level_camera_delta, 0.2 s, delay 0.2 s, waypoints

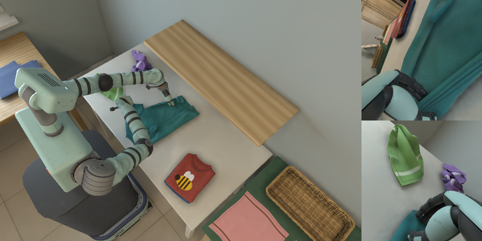R -307 1256 846, 0 100 0, -4 0 100, 24, tips 13 21 104, 17 58 105, 3 57 105. L -59 1256 880, 21 96 19, -49 -6 87, 30, tips 12 -18 105, 18 -60 105, 4 -61 105. Base. Camera 1276, 0 86 51, 100 0 0

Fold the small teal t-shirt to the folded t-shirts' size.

R500500499500498500501t500500500i500500500m500500500 L500499499500500500501t500500500i500499501m500500501 B500500500
